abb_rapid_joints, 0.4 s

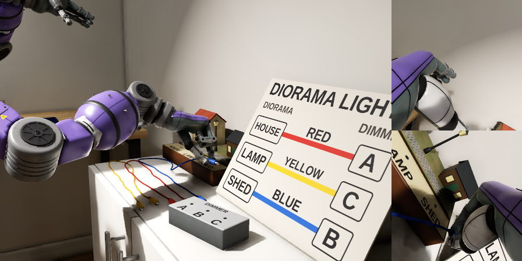R joints 78 39 -40 88 8 -69 19, 686 -328 870, 25 -51 -82, 97 11 23, 0, tips 12 35 125, 16 56 126, 7 43 67, -10 41 58. L joints 121 50 -45 131 54 -101 119, 517 139 1211, 59 -54 -60, -74 -66 -13, 96, tips 15 12 123, 21 -106 124, 4 -106 125, -13 -107 122. Torso joints 355. Base. Camera 163 -1159 1159, 49 84 -22, 86 -51 0
T_ROB_R: MoveAbsJ [77.9,38.8,-40.2,88.0,8.2,-69.0,18.9], vmax, fine, tool0;
T_ROB_R: g_MoveTo 0.0;
T_ROB_R: Set_thumb [12.4,34.9,124.6];
T_ROB_R: Set_index [16.0,55.8,126.3];
T_ROB_R: Set_middle [6.6,43.3,66.5];
T_ROB_R: Set_ring [-10.0,41.2,58.0];
T_ROB_L: MoveAbsJ [121.1,50.0,-45.5,130.6,53.6,-100.6,118.9], vmax, fine, tool0;
T_ROB_L: g_MoveTo 96.0;
T_ROB_L: Set_thumb [15.1,12.0,123.1];
T_ROB_L: Set_index [21.1,-105.6,124.2];
T_ROB_L: Set_middle [4.0,-106.2,125.3];
T_ROB_L: Set_ring [-12.6,-106.9,121.5];
Set_torso [355.4];
Set_base [0.0,0.0,0.0];

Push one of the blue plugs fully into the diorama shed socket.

T_ROB_R: MoveAbsJ [75.8,37.2,-32.7,91.1,7.1,-72.8,30.7], vmax, fine, tool0;
T_ROB_R: Set_thumb [15.6,46.3,121.5];
T_ROB_R: Set_index [18.7,43.9,122.5];
T_ROB_R: Set_middle [6.5,43.8,63.6];
T_ROB_R: Set_ring [-10.0,42.4,56.1];
Set_base [0.0,-0.2,0.0];
